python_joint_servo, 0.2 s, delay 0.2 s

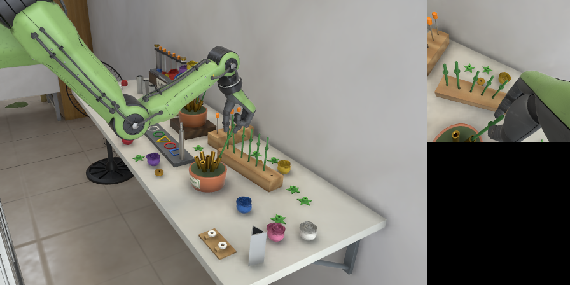R joints 29 -2 89 -95 11, 577 -127 1031, -25 14 -96, 96 -12 -27, 5, tips 15 33 125, 15 62 126, 6 44 72, -10 40 66. Torso joints 881. Base. Camera 18 -977 1492, 45 77 -45, 87 -50 2
arm.servo_j([0.501, -0.037, 1.549, -1.666, 0.184])
arm.gripper.move(0.005)
arm.move_thumb(0.015, 0.033, 0.125)
arm.move_index(0.015, 0.062, 0.126)
arm.move_middle(0.006, 0.044, 0.072)
arm.move_ring(-0.010, 0.040, 0.066)
torso.move(0.881)
base.move(0.000, 0.000, 0.000)

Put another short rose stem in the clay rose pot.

arm.servo_j([0.530, -0.032, 1.554, -1.701, 0.185])
arm.gripper.move(0.006)
arm.move_thumb(0.015, 0.032, 0.125)
arm.move_index(0.015, 0.063, 0.126)
arm.move_middle(0.007, 0.044, 0.074)
